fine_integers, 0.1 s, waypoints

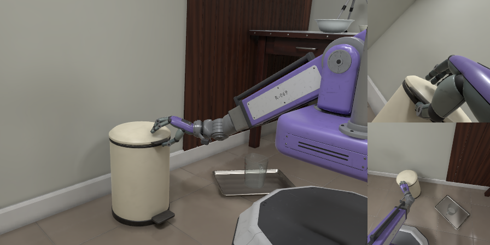R 648 136 376, 60 50 -63, 48 40 78, 50, tips 15 15 122, 21 80 123, 4 80 123, -12 80 119, -27 82 106. Camera -247 886 787, 68 -67 -29, -69 -72 3
64805,13647,37558,10779,23027,11038,4989,1506,1506,12203,2102,7980,12318,385,8008,12275,-1242,8050,11898,-2738,8193,10633

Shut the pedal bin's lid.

64754,13658,36994,10784,23037,11024,4865,1544,1475,12203,2104,7963,12318,387,8043,12271,-1241,8053,11895,-2738,8149,10642
